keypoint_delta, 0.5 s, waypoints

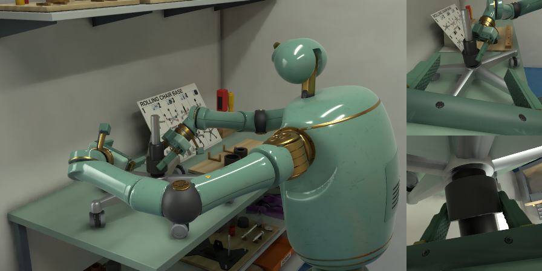R -167 594 1561, -70 62 -35, 45 0 -89, 70. L -227 472 1327, 33 16 93, 86 34 -37, 100. Base. Camera 750, -1 31 95, 100 2 0

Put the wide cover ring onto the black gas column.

R500514500505500491496500508 B500500500
